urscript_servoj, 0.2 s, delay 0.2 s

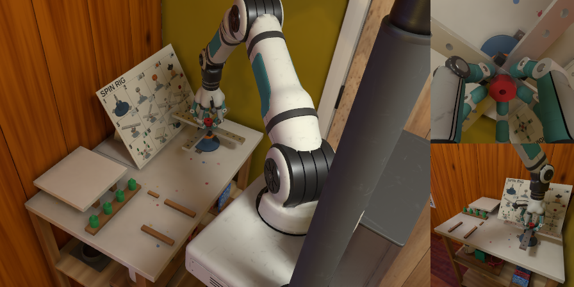R joints 36 55 81 0 44 -28, 564 -362 103, 0 0 -100, 99 -14 0, 41, tips 0 -29 146, 28 -9 146, 17 23 146, -16 23 146, -28 -9 146. Torso joints 781. Base. Camera -114 534 952, 44 -62 -65, -78 -62 7
servoj([0.6234, 0.9540, 1.4209, 0.0010, 0.7671, -0.4854])
rq_move(188)
set_thumb([0.000, -0.029, 0.146])
set_index([0.028, -0.009, 0.146])
set_middle([0.017, 0.023, 0.146])
set_ring([-0.016, 0.023, 0.146])
set_little([-0.028, -0.009, 0.146])
set_torso([0.781])
set_base([0.000, 0.000, 0.0000])

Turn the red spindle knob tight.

servoj([0.6230, 0.9564, 1.4168, -0.0012, 0.7703, -1.3528])
rq_move(189)
set_index([0.027, -0.009, 0.147])
set_middle([0.016, 0.024, 0.145])
set_ring([-0.016, 0.023, 0.147])
set_little([-0.027, -0.009, 0.146])
set_base([0.000, 0.000, -0.0001])
